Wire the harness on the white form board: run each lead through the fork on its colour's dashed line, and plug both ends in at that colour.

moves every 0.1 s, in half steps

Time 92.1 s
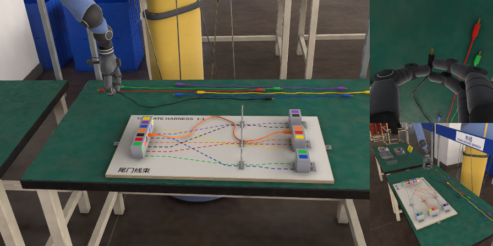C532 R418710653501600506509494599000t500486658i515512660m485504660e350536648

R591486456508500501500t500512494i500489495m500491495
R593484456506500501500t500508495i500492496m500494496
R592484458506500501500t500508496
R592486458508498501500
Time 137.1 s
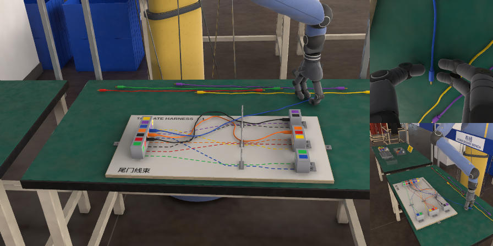C532 R614722633500600500466500594024t500476659i515523660m485522660e523582609

R500510504
hold
R500502502
hold
Rm500501500
Rt500504500i500496500m500496500
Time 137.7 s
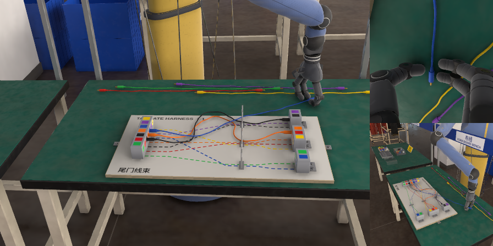C532 R614723633500600500466500594024t500476658i515523660m485522660e523583609

Ri500495500m500495500
Rt500504500
Rt500503501i500496501m500496501
Rt500503501i500496501m500496501
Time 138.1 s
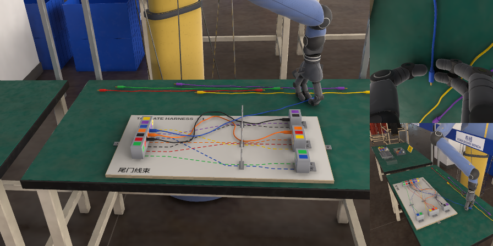C532 R614723633500600500466500594014t500480658i515518660m485517660e523583609

Ri500496501m500496501
Rt500503500i500495500m500495500
Rt500504500i500495500m500495500
Rt500504500i500495500m500495500
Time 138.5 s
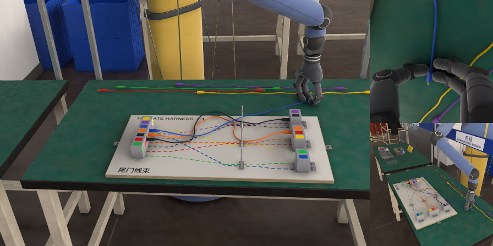C532 R614723633500600500466500594006t500484658i515512660m485512660e523583609

Rt500499500i500495500m500501500
Ri500495500m500501500
Ri500495500
Ri500495500
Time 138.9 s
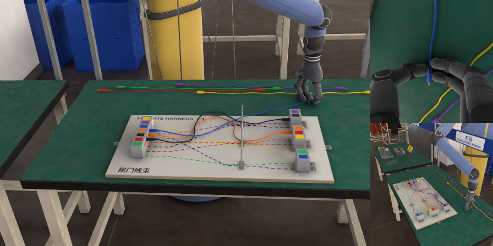C532 R614723633500600500466500594005t500483658i515507660m485512660e523583609

Ri500495500
Rt500501500i500501500
Rt500506498i500498498m500496498
Rt500510496i500495497m500493497
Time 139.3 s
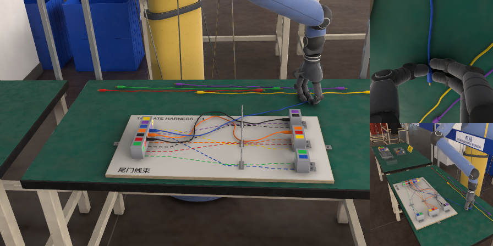C532 R614723633500600500466500594003t500483658i515506659m485512659e523583609

Rt500512494i500492495m500490495
hold
R498492502t500510495i500492496m500490496
R498486502
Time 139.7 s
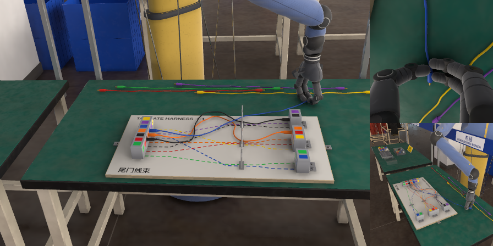C532 R614723633500600500466500594000t500486657i515504659m485512659e523583609

R500480502t500509495i500493496m500491496
R500478504t500506497i500496498m500493497
R500476502t500505498i500497499m500494498
R500476502
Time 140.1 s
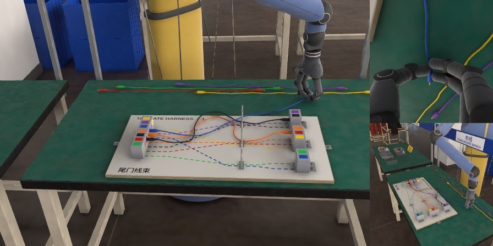C532 R614718633500600500466500594000t500486658i515504660m485512660e522580608

R500482502
Ri500496498
hold
hold
R500490500t500508496i500494497m500492496
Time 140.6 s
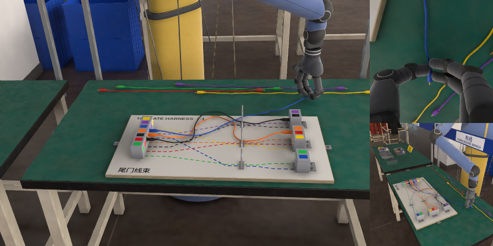C532 R614717633500600500466500594000t500486658i515505660m485512661e522579608

R498480496
R485464492500504500500
R468450490500508500500t500508495i500494496
R448438488500508500500t500509495i500493496m500491496e452462468
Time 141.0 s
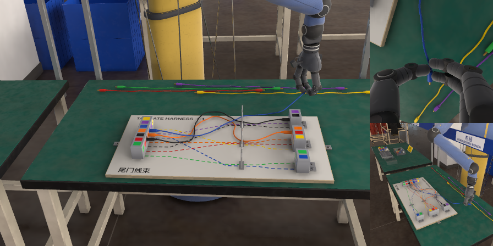C532 R610710631500600500468500595000t500486658i515504660m485511661e517575604

R432432490500508502500
R422432492500508502500m500491495
R422430492500508502500t500511494i500492495m500489494
R420432492500508502500t500513492i500490494m500488493
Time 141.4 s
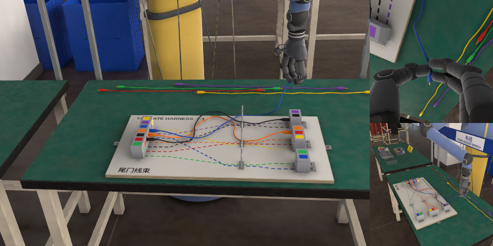C532 R594695629501600499474501597000t500486658i515504660m485511661e501566596

R422430492500508502500t500515491i500489493m500487492
R420432492502508502500t500516490i500488492m500485492e418454476
R422430492502508502500t500518489i500486491m500484491
R420430492500508502500
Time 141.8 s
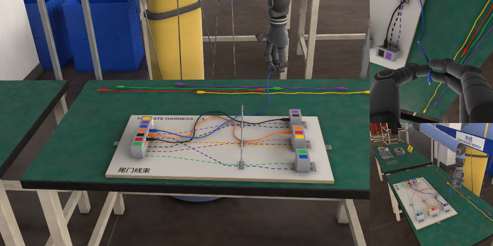C532 R579683627501600500479501598000t500487659i515504660m485511660e482556591

R422430492500508502500
R422432492502508502500m500484491
R422432490500508502500e417452494
R425444481500508502500e425436497
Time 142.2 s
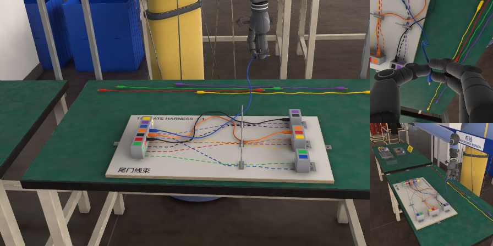C532 R561668624501600500485501599000t500487659i515504660m485511660e463546589

R432458468502508502500t500518488e426444501
R443482445502508502500e426474503
R448504426500508502500t500516489i500487492m500485492e430496507
R451516415500508502500t500515491i500488493m500486493
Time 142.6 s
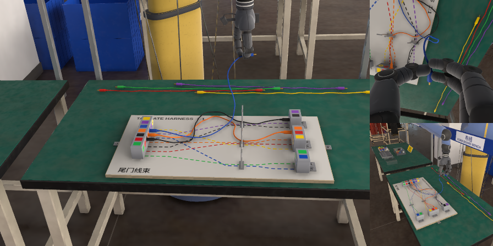C532 R545662612500600500492500600000t500487659i515504660m485511660e447539590

R455520413500506502500t500512493i500491495m500489495
R455522411498508500500t500509495i500493496m500491496
R455520411498508500500e451506510
R455518413498508500500t500511493i500492495m500489494e459504507
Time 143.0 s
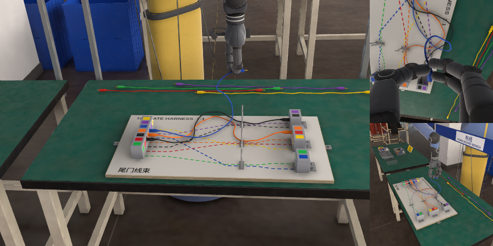C532 R535667592500600501498499600000t500486659i515503660m485511661e435541592

R455520413498508500500t500513492i500490494m500488493e463508509
R455522413498508500500t500515491i500489493m500486493e467514508
R455518411498508500500t500513492i500490494m500488493e475502507
R455522413498508500500t500511493i500492495m500489494
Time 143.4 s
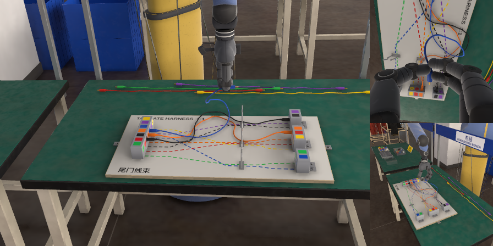C532 R525672571500600501504499600000t500487659i515503660m485511661e429542593

R455520411498508500500t500513492i500490494m500488494
R455520413498508500500t500515491i500489493m500487493
R457518413498508500500t500516489i500488492m500485491
R459520414496508500500t500518488i500486491m500484491e508508499
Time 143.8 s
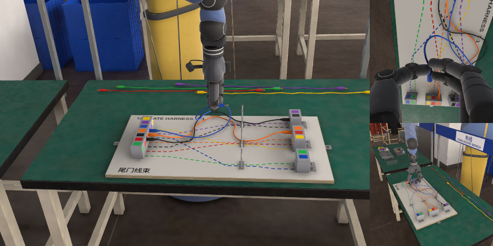C532 R514677551500600501510499599000t500487659i515503660m485511661e427544594

R468522419496506500500t500518487m500483490
R496528436498504500500
R527538458498504500500
R562542476
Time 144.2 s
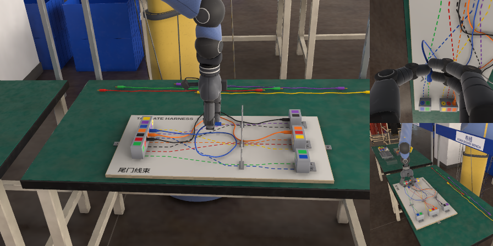C532 R512683537500600501514499599000t500487659i515503660m485510661e435547592

R581544488
R590540493t500519487
R586532495
R582522496
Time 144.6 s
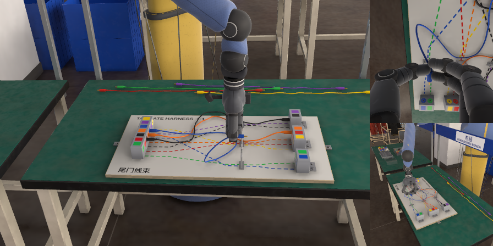C532 R529693533499600501514499599000t500487659i515503660m485510661e454555590

R574516495
R556508497t500516490i500488493m500486492e569516501
R534504500t500512492i500491494m500489494
R516498500t500510494i500493496m500491495
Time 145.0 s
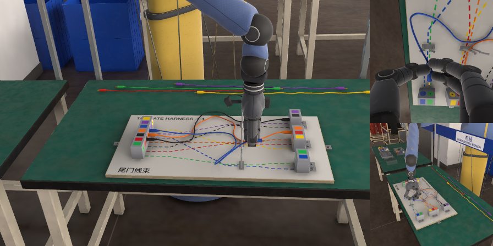C532 R543697531499600500514500599000t500487659i515503660m485510661e467558590

hold
Rt500510494
hold
R501498506500500498500
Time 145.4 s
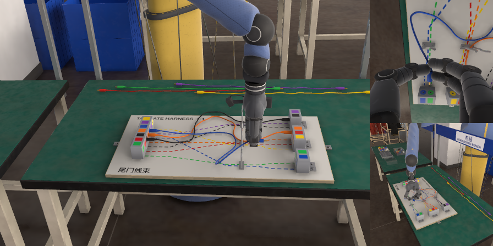C532 R544697531500600500514500599000t500486660i515503661m485511661e468558590

R503502512499500492500
R504508518498500484500
R502524516497500476500t500511493m500490495
R501540512496500470500t500513492i500491494m500489494
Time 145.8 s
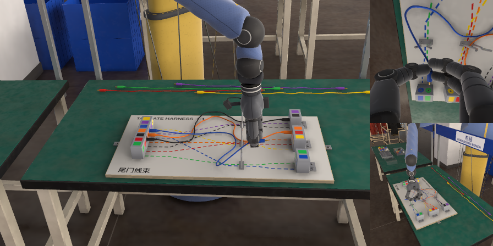C532 R545701534510599499514500599000t500486660i515503661m485511661e458560591

R503548506496500468500t500514491i500490493m500487493
R504546500497500472500t500516489i500488492m500486492
R509530491t500517488i500487491m500484491
R516514486t500519487i500486490m500483490
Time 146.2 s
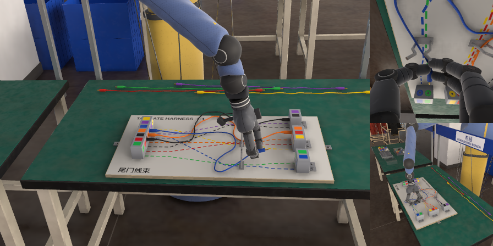C532 R547710533527596497514499599000t500487660i515503660m485510661e450568593

R531502476499500508500
R543500471502500520500t500516489i500488492m500486492
R551496470503500526500t500513492i500491494m500489494
R549498472501500526500t500515490i500489493m500487493e661524516
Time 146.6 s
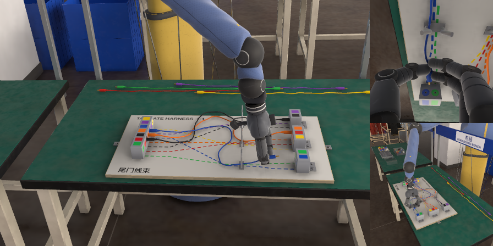C532 R554712526516599499514499599000t500487660i515503660m485510661e471570592

R540500483501500522500t500517489i500488492m500485492e644532524
R526504497500500518500t500518488i500487491m500484491e618532527
R512500500500500512500t500519487i500486491m500483490
R504496501t500518487m500484490
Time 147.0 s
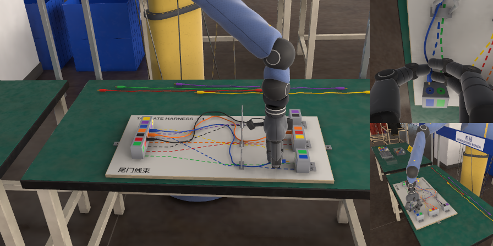C532 R560713523504600500514499599000t500487660i515503660m485510661e492574596

Rt500515490i500489493m500487492
Rt500512492i500492495m500489494
R501496506498500500500t500510494i500494496m500491495
hold
